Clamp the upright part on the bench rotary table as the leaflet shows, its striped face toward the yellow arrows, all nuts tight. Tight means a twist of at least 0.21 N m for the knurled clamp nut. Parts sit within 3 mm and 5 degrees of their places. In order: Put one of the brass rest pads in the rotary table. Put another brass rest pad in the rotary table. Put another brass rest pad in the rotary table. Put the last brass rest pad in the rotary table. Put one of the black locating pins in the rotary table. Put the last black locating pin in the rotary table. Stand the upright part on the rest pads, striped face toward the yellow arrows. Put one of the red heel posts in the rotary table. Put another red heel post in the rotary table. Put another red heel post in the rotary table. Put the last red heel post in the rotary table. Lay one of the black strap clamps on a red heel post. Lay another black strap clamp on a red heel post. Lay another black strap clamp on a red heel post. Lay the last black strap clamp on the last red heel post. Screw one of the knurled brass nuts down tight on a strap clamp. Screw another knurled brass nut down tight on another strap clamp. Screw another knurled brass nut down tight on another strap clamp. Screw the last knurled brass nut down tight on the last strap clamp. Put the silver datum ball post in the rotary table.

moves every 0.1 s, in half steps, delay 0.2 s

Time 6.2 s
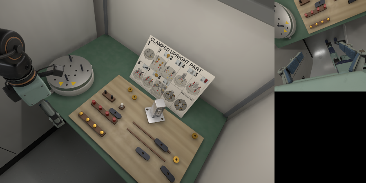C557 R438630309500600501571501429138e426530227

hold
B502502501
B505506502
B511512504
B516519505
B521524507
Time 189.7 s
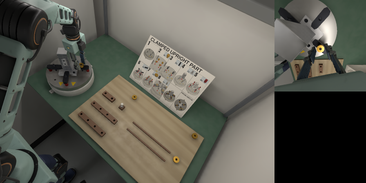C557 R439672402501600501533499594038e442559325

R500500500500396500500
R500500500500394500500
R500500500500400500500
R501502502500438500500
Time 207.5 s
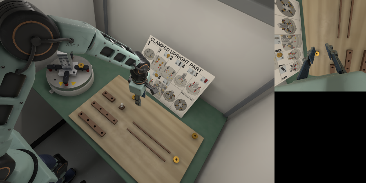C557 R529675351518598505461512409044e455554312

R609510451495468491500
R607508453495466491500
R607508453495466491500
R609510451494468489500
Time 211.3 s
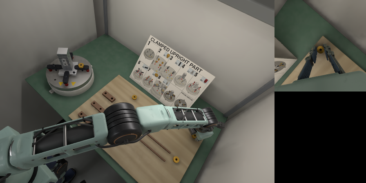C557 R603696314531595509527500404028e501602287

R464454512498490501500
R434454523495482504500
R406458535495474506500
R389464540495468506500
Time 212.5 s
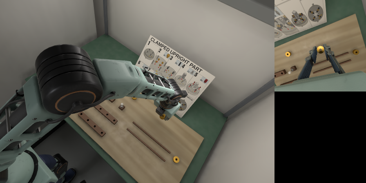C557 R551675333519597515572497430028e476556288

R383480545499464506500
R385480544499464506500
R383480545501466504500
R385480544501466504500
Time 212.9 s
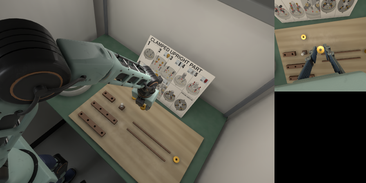C557 R526671342512598518587498451028e465546287

R385480544501466504500
R386482542502466503500
R385482544502466503500
R383482545504466505500
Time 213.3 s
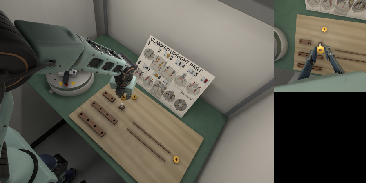C557 R500666352505598521597500476028e454540286

R385482544505466504500
R385484544507466502500
R383484545506466501500
R384486546506466501500
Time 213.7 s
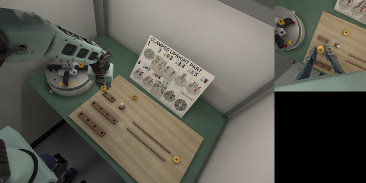C557 R474662361498597524600501502028e446536285

R385488544507466502500
R386490545507468502500
R389492545508470501500
R399500543507474500500
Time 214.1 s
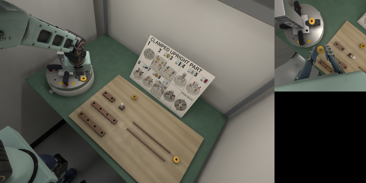C557 R448659371492596527596501528028e440535287

R421508535506482501500
R447518526
R475526514501498502500
R492526506
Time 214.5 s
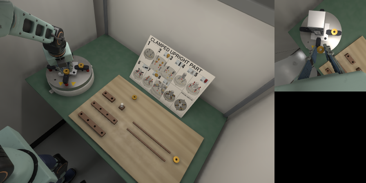C557 R426659380487595529589499545028e437536293

R498520501
R500512500
R502506499
hold
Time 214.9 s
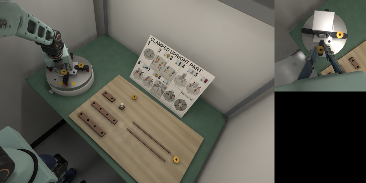C557 R422665382485595529589499546028e438538298

hold
R500500500
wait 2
R500502500
R500506503
R500510503
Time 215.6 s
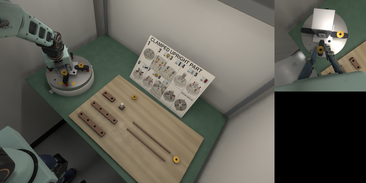C557 R422666382486595529589499546028e438539298

R501512502
R500510500
R499510498
R499512498
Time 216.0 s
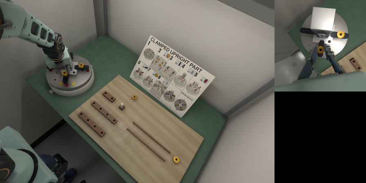C557 R422668382486595529589499546028e439540300

R500512500
R500510500
hold
R502504499
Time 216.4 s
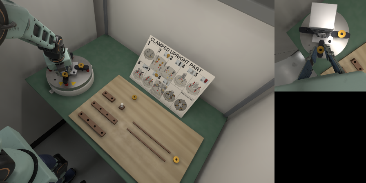C557 R422670383486594529589499546028e439541302

hold
hold
R500500500
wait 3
R500500500500500500510
R500500500500500500508
hold
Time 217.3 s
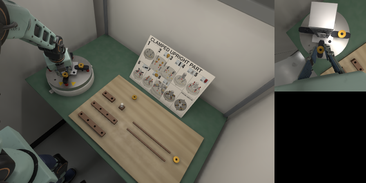C557 R422670383486595529589499546028e440541302

hold
R500496500
R500476500
R499462498499496498500
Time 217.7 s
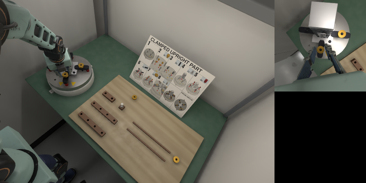C557 R422670383486595529589499546037e440541302

R495474494501484494500
R494492492500472490500
R492498493498456484500
R495498496498444481500
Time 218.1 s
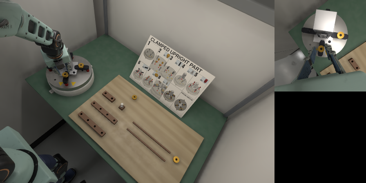C557 R422665382486595529586497551037e438539298

R496500495498440481500
R498500494498438481500
R496496495495436481500
R496494498494434482500
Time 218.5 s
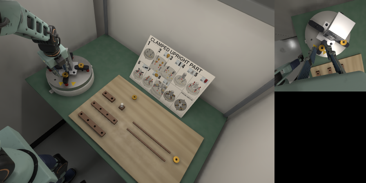C557 R421665380489597522559488580037e439539299

R497494500495434484500
R503496500495434486500
R504496502493434488500
R505500504491434489500
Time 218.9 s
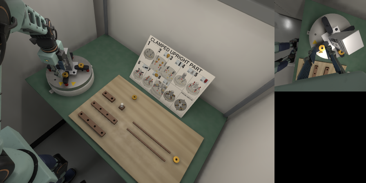C557 R420664380493599514512486598037e441541302

R504502505493434490500
R504502505494438492500
R505502504492446493500
R502506503494456495500
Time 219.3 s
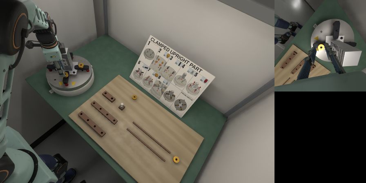C557 R421663381497600506461493592037e446545306

R505520506498474497500
R505532506499490498500
R504532505
R501526502
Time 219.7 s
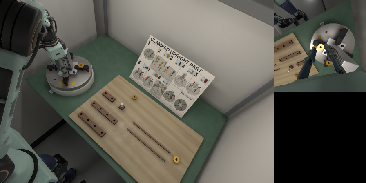C557 R422665381500600502433499574037e448549310

R502514499500500500500
hold
hold
hold
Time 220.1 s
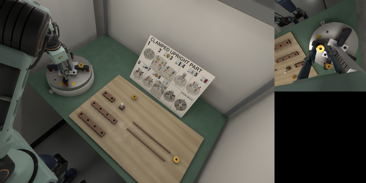C557 R422671382500600501432499573037e449552314

hold
R500500500500522500482
R500500500500550500500
R497500500500576500500
R500500497500598500500
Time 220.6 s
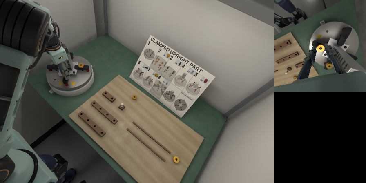C557 R423671382500600501437499578035e449552313

R500500497500606500500
R500500497500606500500
R500500497500608500500
R500500497500610500500
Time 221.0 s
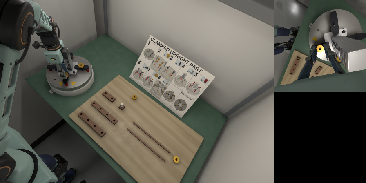C557 R422671382500600501501499600029e442549313

R500500497500608500500
R500500497500608500500
R499500498500608500500
R498500497500608500500
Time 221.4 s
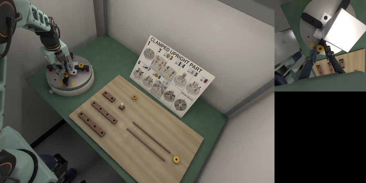C557 R422671382500600502573499568029e435546313

R499500498498608501500
R499500498498608501500
R499500498500606500500
R499500498500606500500
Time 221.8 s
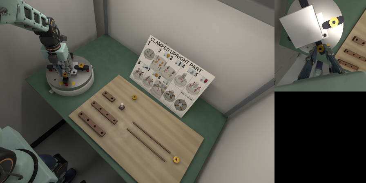C557 R422671382500600502600500491029e427545314

R499500498500608500500
R499500498500608500500
R500500500500606500500
R500500500500608500500
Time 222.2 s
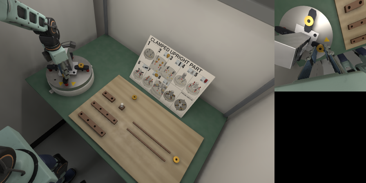C557 R422671382500600502561501421029e421545314

R500500500500608500500
R500500500500606500500
R500500500500606500500
R500500500500608500500
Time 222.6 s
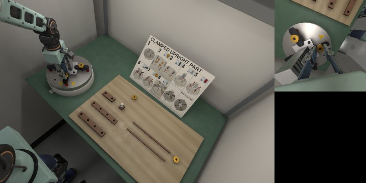C557 R422671382500600501484501401029e414545315

R500500500500608500500
R500500500500600500500
R500500500500562500500
hold
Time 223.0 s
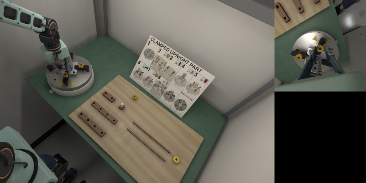C557 R422671382500600501417500444029e408546315

hold
hold
R500500500500478500510
R500500500500452500508
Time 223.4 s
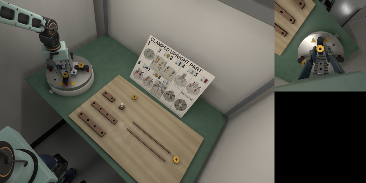C557 R422671382500600501405500469029e405546316

R500500500500428500500
R502500499500408500500
R502500499500398500500
R500500500500396500500
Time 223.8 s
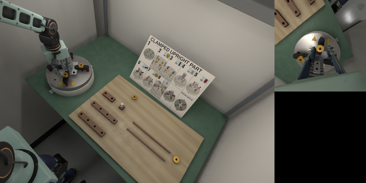C557 R422671382500600501420501440039e408546315

R500500500500398500500
R500500500500396500500
R500500500500396500500
R500500500500396500500
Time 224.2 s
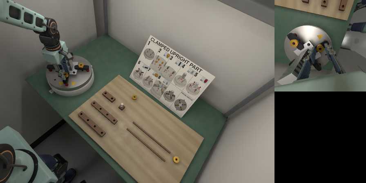C557 R422671382500600501486501401037e414545315

R500500500500398500500
R500500500500398500500
R500500500500398500500
R500500500500398500500
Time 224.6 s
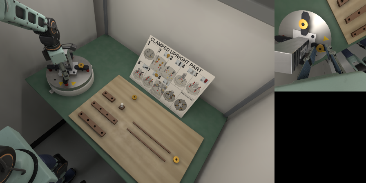C557 R422671382500600501561501421037e420545314

R500500500500396500500
R500500500500396500500
R500500500499398498500
R499500498499398498500e536508500
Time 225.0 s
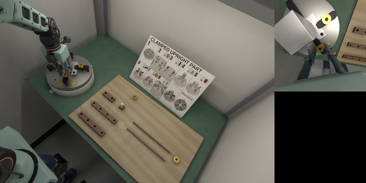C557 R422671382500600502599500487037e427545314

R500500500500398500500
R502500499500398500500
R500500500500398500500
R498502501498398501500
